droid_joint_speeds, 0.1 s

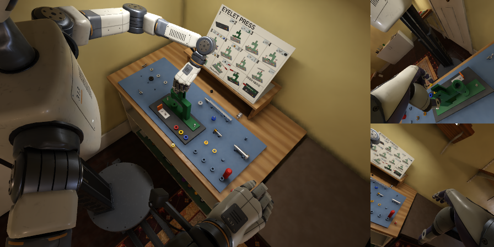R joints -38 69 63 134 86 -61 8, 419 -361 484, 32 12 -94, 88 32 35, 96, tips 15 -12 123, 21 106 124, 4 106 125, -13 107 122, -28 104 102. L joints 64 39 -74 84 104 -101 -111, 467 189 236, 0 -1 -100, 92 40 0, 27, tips 15 -18 125, 15 -76 125, 7 -43 74, -10 -40 66, -21 -39 59. Torso joints 830. Base. Camera 266 -402 961, 19 48 -86, 96 -29 5

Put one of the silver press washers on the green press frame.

[0.00, 0.00, -0.01, 0.00, -0.01, 0.01, 0.01, 0.00, 0.000, 0.000, 0.000, 0.000, 0.000, 0.000, 0.000, 0.000, 0.000, 0.000, 0.000, 0.000, 0.000, 0.000, 0.000, 0.03, 0.01, 0.01, 0.01, 0.03, -0.03, 0.02, 0.72, 0.000, 0.000, 0.000, 0.000, 0.000, 0.000, 0.000, 0.000, 0.000, 0.000, 0.000, 0.000, 0.000, 0.000, 0.000, 0.001, 0.000, 0.000, 0.00]
